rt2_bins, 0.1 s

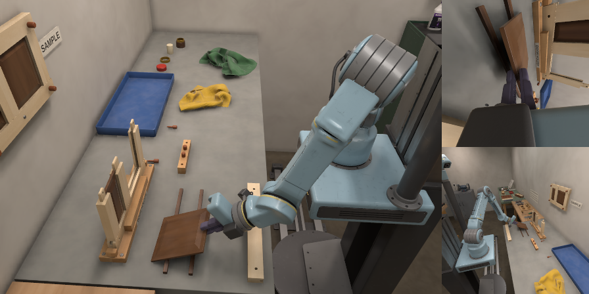R 455 326 68, 80 -5 -60, 60 -3 80, 7. Base. Camera 407 843 745, 3 -77 -63, -100 -6 2

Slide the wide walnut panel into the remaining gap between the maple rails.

0 132 127 140 137 131 128 255 128 128 128
